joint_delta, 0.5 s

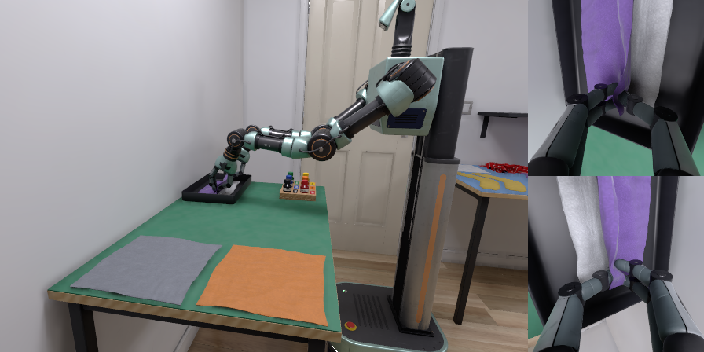R joints 43 -11 53 -3 -69 4, 730 -105 48, 45 14 -88, 89 0 45, 0, tips 0 -6 142, 12 7 144, -12 7 145. L joints 44 -12 52 -4 -69 5, 730 89 48, 44 -14 -89, -89 1 -45, 0, tips 0 11 143, 12 -2 146, -12 -3 144. Torso joints 669. Base. Camera 348 1180 386, 16 -96 -24, -99 -17 2

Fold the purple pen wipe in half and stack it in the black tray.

R496497527494522495500t500517491i500487494m500485493 L500496521493521496500t500482491i500518490m500513494
